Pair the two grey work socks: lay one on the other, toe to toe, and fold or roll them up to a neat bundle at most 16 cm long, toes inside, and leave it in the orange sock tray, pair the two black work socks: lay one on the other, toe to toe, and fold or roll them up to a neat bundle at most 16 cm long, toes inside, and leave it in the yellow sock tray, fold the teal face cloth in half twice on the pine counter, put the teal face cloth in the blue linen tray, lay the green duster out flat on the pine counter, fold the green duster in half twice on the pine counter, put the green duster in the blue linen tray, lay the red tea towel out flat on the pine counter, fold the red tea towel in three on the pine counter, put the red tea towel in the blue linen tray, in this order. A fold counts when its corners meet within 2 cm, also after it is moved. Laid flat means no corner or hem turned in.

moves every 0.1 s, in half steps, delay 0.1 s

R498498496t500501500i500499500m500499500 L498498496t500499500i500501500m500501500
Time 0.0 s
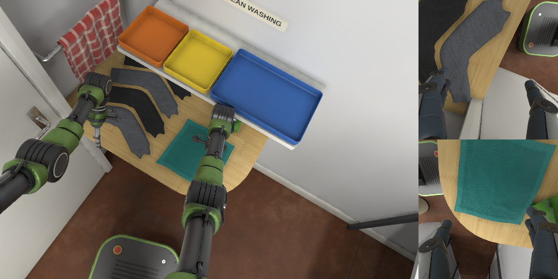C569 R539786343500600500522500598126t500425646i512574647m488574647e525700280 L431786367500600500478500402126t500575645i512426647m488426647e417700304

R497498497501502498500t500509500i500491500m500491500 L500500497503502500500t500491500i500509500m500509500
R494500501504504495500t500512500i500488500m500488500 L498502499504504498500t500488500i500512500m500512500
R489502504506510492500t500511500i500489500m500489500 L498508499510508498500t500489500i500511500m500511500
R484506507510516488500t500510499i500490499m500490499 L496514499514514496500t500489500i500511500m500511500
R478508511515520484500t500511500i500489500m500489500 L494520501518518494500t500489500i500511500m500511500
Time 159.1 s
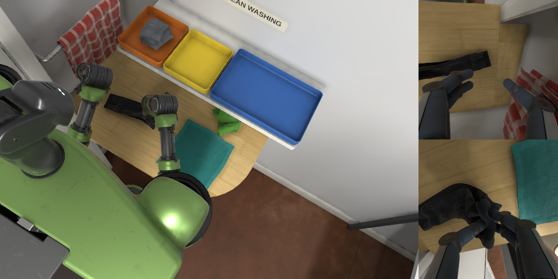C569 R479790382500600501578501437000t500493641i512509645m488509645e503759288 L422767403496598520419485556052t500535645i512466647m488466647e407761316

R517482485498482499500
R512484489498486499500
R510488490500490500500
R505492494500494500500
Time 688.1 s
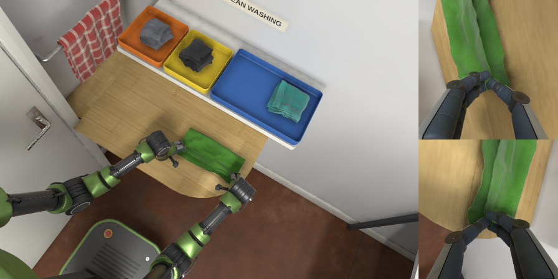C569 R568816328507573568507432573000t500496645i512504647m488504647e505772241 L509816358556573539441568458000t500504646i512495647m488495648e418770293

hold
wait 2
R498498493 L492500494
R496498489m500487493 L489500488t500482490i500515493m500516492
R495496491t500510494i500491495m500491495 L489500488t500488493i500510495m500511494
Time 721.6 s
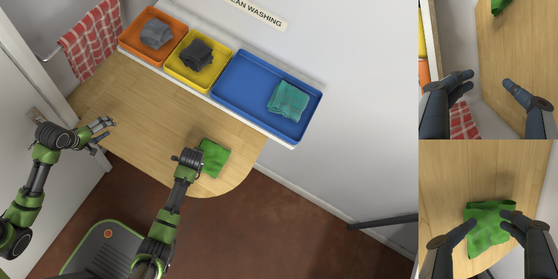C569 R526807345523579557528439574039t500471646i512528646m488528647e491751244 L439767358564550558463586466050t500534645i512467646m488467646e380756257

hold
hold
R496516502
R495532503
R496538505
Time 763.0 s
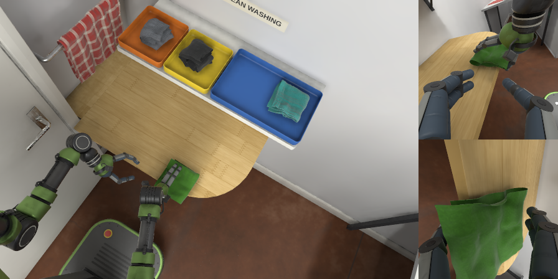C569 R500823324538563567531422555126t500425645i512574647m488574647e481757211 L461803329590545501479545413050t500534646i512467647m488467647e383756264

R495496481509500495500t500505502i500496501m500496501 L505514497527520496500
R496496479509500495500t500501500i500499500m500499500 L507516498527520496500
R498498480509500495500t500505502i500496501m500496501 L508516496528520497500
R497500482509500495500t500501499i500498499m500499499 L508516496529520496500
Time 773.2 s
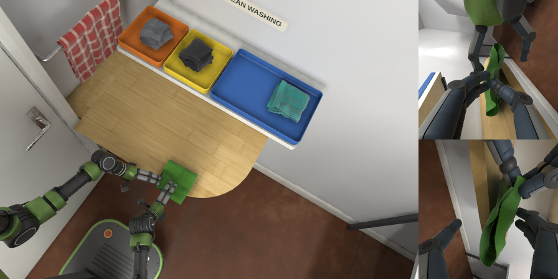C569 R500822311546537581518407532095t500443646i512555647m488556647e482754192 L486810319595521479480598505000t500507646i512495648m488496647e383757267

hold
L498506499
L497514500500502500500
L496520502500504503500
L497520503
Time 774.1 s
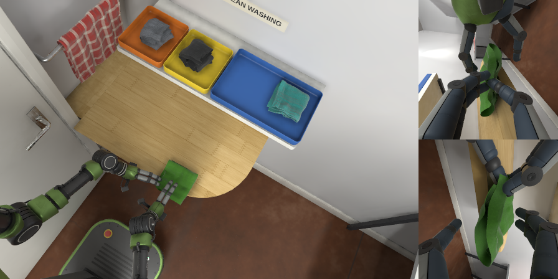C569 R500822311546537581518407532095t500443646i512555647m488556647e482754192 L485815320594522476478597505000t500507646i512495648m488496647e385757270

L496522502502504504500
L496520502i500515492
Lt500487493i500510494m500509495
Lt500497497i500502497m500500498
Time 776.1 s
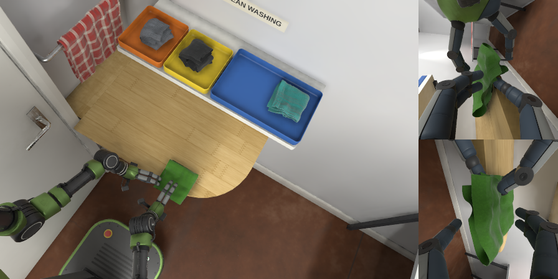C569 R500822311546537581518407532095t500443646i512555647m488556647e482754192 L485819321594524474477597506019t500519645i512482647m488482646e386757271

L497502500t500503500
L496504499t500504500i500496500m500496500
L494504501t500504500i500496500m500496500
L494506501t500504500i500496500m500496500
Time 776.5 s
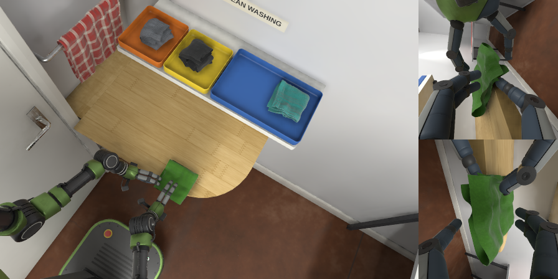C569 R500822311546537581518407532095t500443646i512555647m488556647e482754192 L485819321594524474477597506028t500523645i512478647m488478646e386757271

L494506501t500503500i500496500m500496500
L496506502t500502500
L497504500
hold
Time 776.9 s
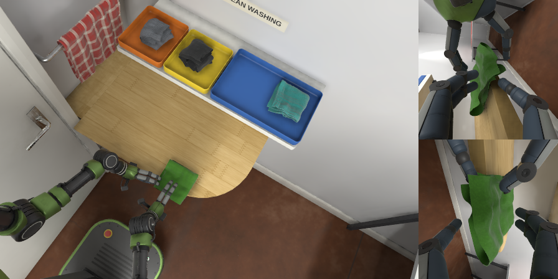C569 R500822311546537581518407532095t500443646i512555647m488556647e482754192 L484821321594524474477597506035t500526645i512475647m488474646e386757272

hold
hold
L498496499
L498490499
L498486499
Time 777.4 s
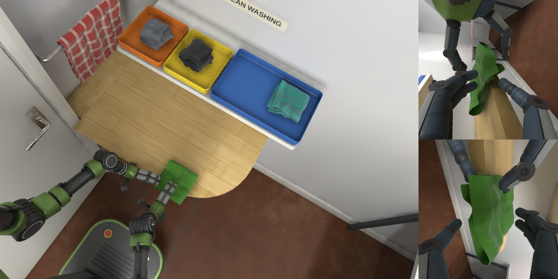C569 R500822311546537581518407532095t500443646i512555647m488556647e482754192 L484821321594524474477597506036t500527645i512474647m488474646e387757272

L500484497
L500484497
L500484497
L498484499
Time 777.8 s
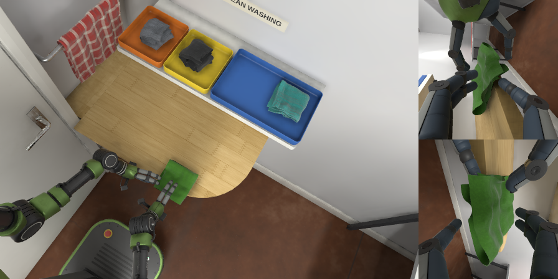C569 R500822311546537581518407532095t500443646i512555647m488556647e482754192 L484818321594524474476597506036t500527645i512474647m488474646e386757271

L498482499
L498484499
L500484497i500501500
L500486497t500496499i500504499m500503499
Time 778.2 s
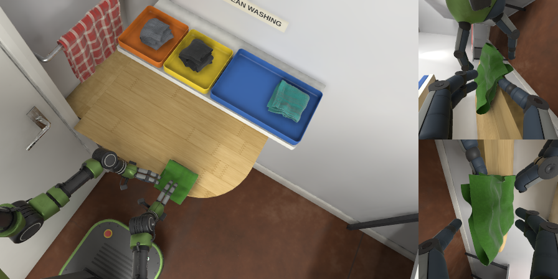C569 R500822311546537581518407532095t500443646i512555647m488556647e482754192 L484816321594524474476597506036t500527645i512474647m488474646e385757270

L501486496t500498500i500502500m500502500
L503488497t500495499i500504499m500504499
L504488495t500498500i500502500m500502500
L508492494t500498500i500502500
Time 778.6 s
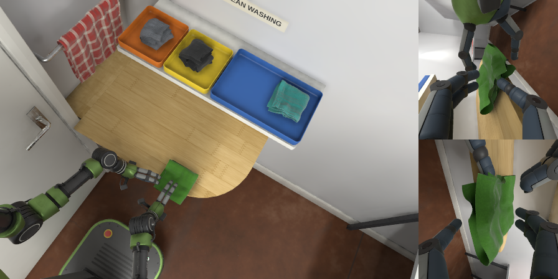C569 R500822311546537581518407532095t500443646i512555647m488556647e482754192 L484814321594524474477597506029t500523645i512477646m488477646e385757270

L509494492t500493498i500506499m500505499
Lt500499500i500501500m500500501
Lt500502501i500499501m500500501
hold
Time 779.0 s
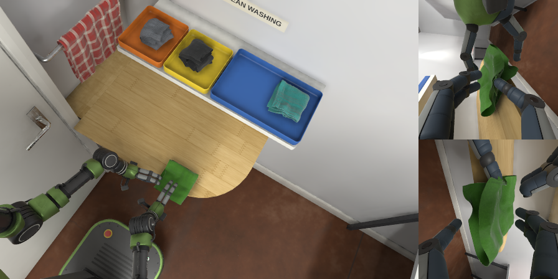C569 R500822311546537581518407532095t500443646i512555647m488556647e482754192 L485813320594524474477597506023t500520644i512480646m488479646e385757270

hold
Li500499500
hold
L498500499500498500500t500499500i500502500m500502500
L500502497500494500500t500495499i500506499m500505499
L498502496500490503500t500499500i500501500m500501500
L498504496500486503500t500495499i500504499m500504499
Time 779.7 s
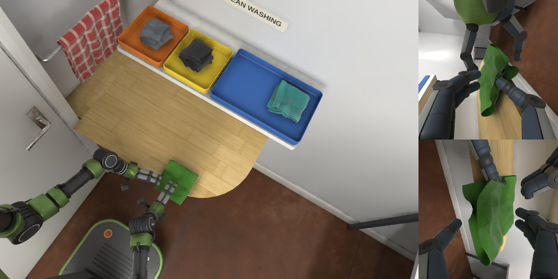C569 R500822311546537581518407532095t500443646i512555647m488556647e482754192 L486814320594524476476597506023t500520645i512481647m488480646e384757269

L498504496500484503500t500499500i500502500m500502500
L500504497500484503500t500498499i500503499
L498504496500484503500t500494498i500505498m500505498
L498504496500484503500t500497501i500503501m500504501
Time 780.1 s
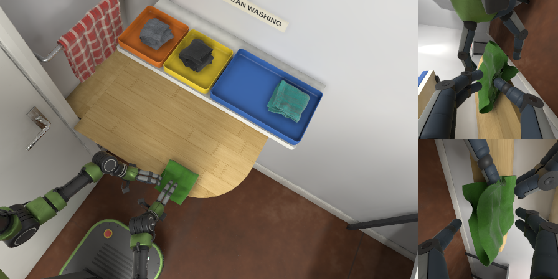C569 R500822311546537581518407532095t500443646i512555647m488556647e482754192 L485814320595526483475597504019t500518645i512483646m488482646e383757267

L497504497502486501500i500503501m500503501
L498504499502490501500t500499502i500502501m500502501
L498506499t500496500i500504500m500505500
L498506499t500497499i500503499m500503499
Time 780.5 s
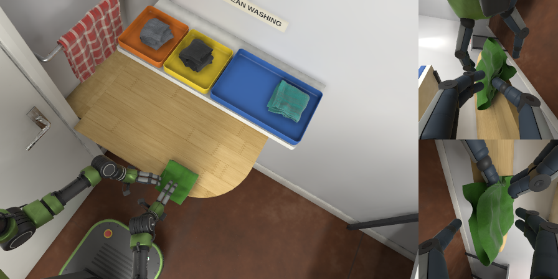C569 R500822311546537581518407532095t500443646i512555647m488556647e482754192 L485815320596527490473596503011t500515646i512487647m488486647e380756265

Lt500493497i500506498m500506498
L497504497t500496500i500504500m500505500
L498504499m500503501
Lt500499502i500502501m500503501
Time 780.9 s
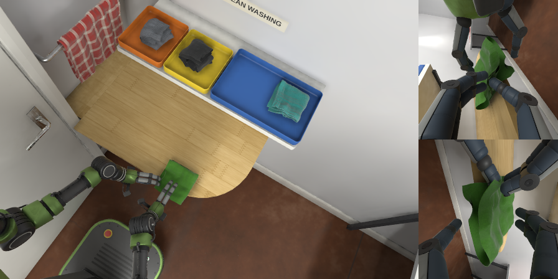C569 R500822311546537581518407532095t500443646i512555647m488556647e482754192 L485816320596527491473596503000t500509644i512492645m488492646e380756265

Lt500497500i500504500m500505500
Lt500496500i500504500m500505500
L498498499t500495500i500505500m500506500
Lt500495500i500505500
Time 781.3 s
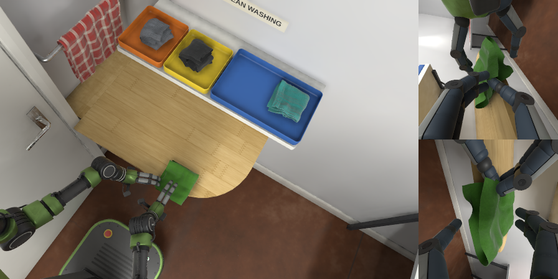C569 R500822311546537581518407532095t500443646i512555647m488556647e482754192 L485817320596527491473596503000t500508646i512494647m488495647e380756265

Lt500494499i500506499
Lt500491496i500507497m500508496
Lt500485492i500512494m500513494
Lt500481489i500516492m500516492
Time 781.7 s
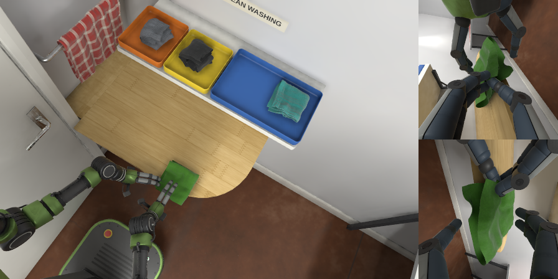C569 R500822311546537581518407532095t500443646i512555647m488556647e482754192 L485817320596527491473596503000t500506647i512496648m488497648e380756265

hold
Lt500483491
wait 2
L500494497500504500500
L498490496500506500500
L499488494500508500500
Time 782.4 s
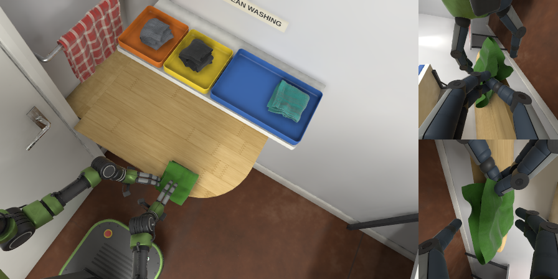C569 R500822311546537581518407532095t500443646i512555647m488556647e482754192 L485816320596527490473596503000t500505645i512496647m488500647e381756265

L499490494500510500500
L499494494500510500500
L499496494500510500500
L498500493500510500500
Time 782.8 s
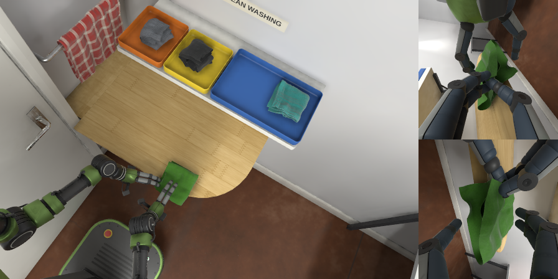C569 R500822311546537581518407532095t500443646i512555647m488556647e482754192 L485815319595527485473596504000t500505645i512496647m488500647e381756266

L496502492500510500500
L496506492500512500500
L496506492500510500500
L498506493500508500500i500514493
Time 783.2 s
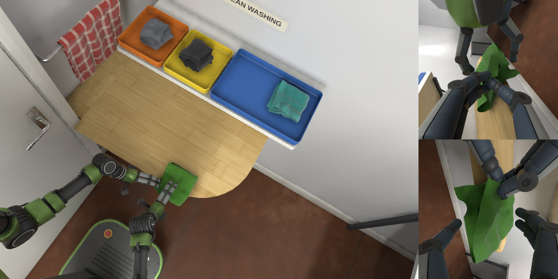C569 R500822311546537581518407532095t500443646i512555647m488556647e482754192 L485815318594528481473596505000t500505645i512496647m488500647e382757267

hold
hold
hold
hold
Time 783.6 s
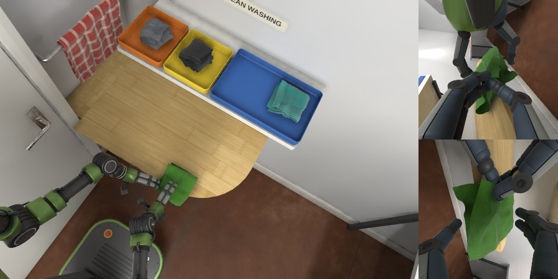C569 R500822311546537581518407532095t500443646i512555647m488556647e482754192 L485816317593528477473596506000t500505645i512496647m488500647e383757267

R497502500504500498500
R495506503508500496500
R495508506509500495500
R495506506509500495500
R495504506509500495500
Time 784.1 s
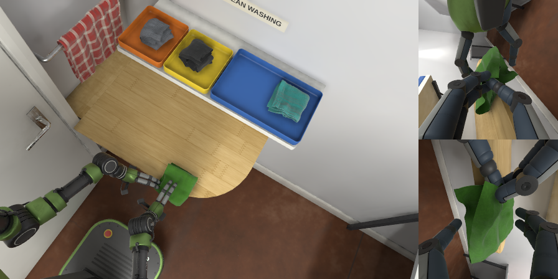C569 R499823312547532582516405528095t500443646i512555647m488556647e483754192 L485816317593528477473596506000t500505645i512496647m488500647e383757267

R495502506509500495500t500502500i500499500m500498500
R495502509509500495500t500503500i500498500
R494502511509500495500t500502500
R494500511509500495500t500505500i500496500m500496500
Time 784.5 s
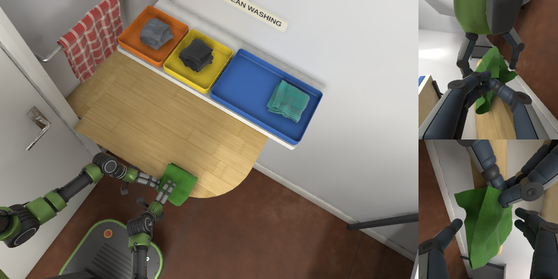C569 R499823314548527584513404524091t500446646i512554647m488554647e483754194 L485816317593528477473596506000t500505645i512496647m488500647e383757267

R495496509509500495500t500502500i500498500m500498500
R496496505509500495500t500502500i500498500
Rt500507500i500494500m500494500
R497496497t500500499i500500499m500500499
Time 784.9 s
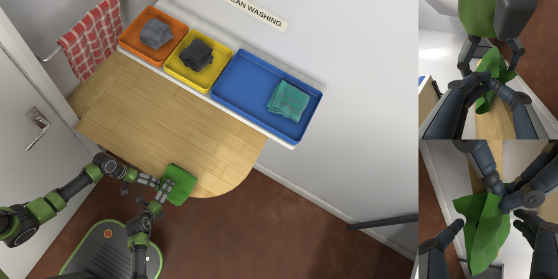C569 R498823315548522585511402519084t500449646i512551647m488551647e484754195 L485816317593528477473596506000t500505645i512496647m488500647e383757267

R498494496t500505500i500496500m500496500
R498492496t500501500m500497500
R500490497t500504500
R498490499t500509499i500493500m500493500
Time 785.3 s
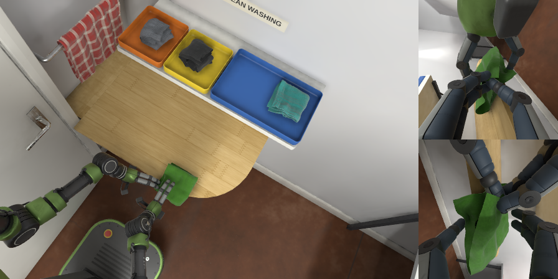C569 R498822315548521585510402519077t500453646i512547647m488547647e484754194 L485816317593528477473596506000t500505645i512496647m488500647e383757267

R498490499t500504500i500495500m500495500
R497490497t500501500i500499500m500499500
R498490496t500505500i500496500m500495500
R497490495t500502500i500497500m500497500
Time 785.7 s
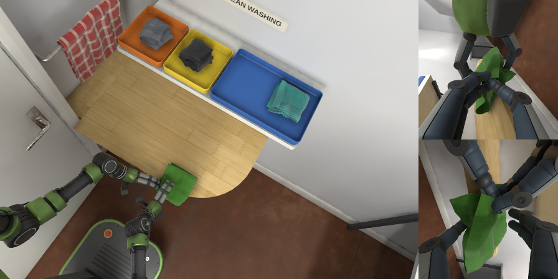C569 R498821315548521585510402518069t500457646i512543647m488543647e484754194 L485816317593528477473596506000t500505645i512496647m488500647e383757267

R498490496t500505500i500496500m500496500
R497490495t500501500i500497500m500497500
R498490496t500504500i500497500m500497500
R497490495t500510498i500493499m500493499
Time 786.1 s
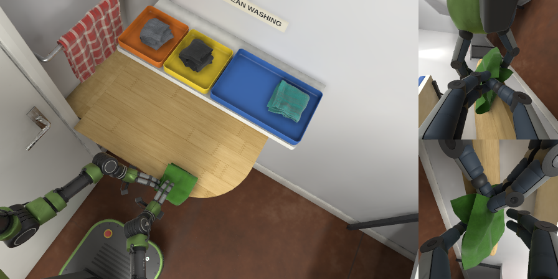C569 R497819314548521585510402518060t500462646i512539647m488539647e484754193 L485816317593528477473596506000t500505645i512496647m488500647e383757267

R497490495t500504500i500495500m500495500
R497492495t500502500i500498500m500498500
R498492496t500505500i500495500m500495500
R498490496t500501500i500499500m500499500
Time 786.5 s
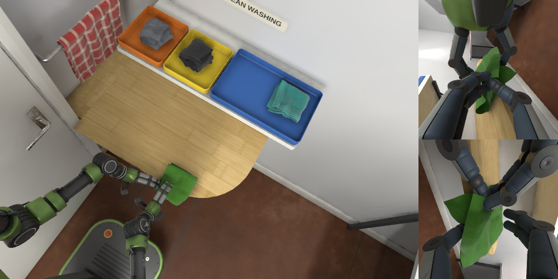C569 R497818313548521585510402519051t500467645i512535647m488534646e485754192 L485816317593528477473596506000t500505645i512496647m488500647e383757267

R497490495t500506499i500495499m500495499
R497490495t500500501i500497500m500497500
R497492495t500504500i500497500m500497500
Rt500509498i500493499m500493499
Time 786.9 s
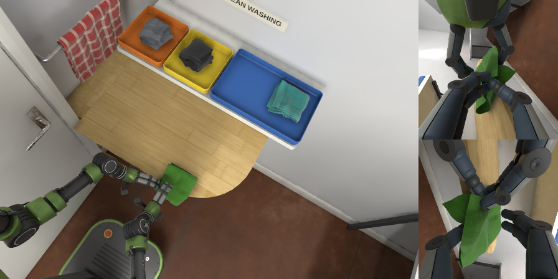C569 R497817313548521585510402519042t500471645i512530646m488530646e485753191 L485816317593528477473596506000t500505645i512496647m488500647e383757267

Rt500499500i500499500m500499500
hold
Ri500502501
hold
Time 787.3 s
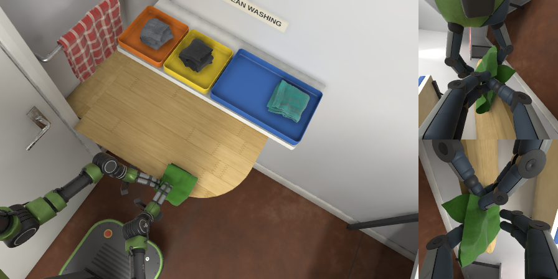C569 R497817313548521585510402519039t500471645i512528646m488528646e485753191 L485816317593528477473596506000t500505645i512496647m488500647e383757267

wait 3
R498498499
hold
hold
R497498497t500502500i500498500m500499500
R497496497t500506499i500495499m500496500
Rt500501500i500499500m500499500
R498496496t500505499i500495499m500496500
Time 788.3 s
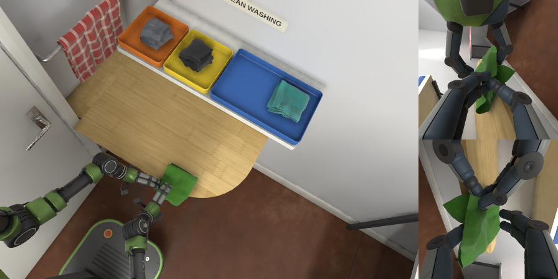C569 R496816313548521585510402518036t500473645i512526646m488526646e485753190 L485816317593528477473596506000t500505645i512496647m488500647e383757267

Rt500502501i500497501m500498501
R498496496t500503500i500498500m500498500
R498496496t500507499i500494499m500494499
Rt500504500i500495500m500495500
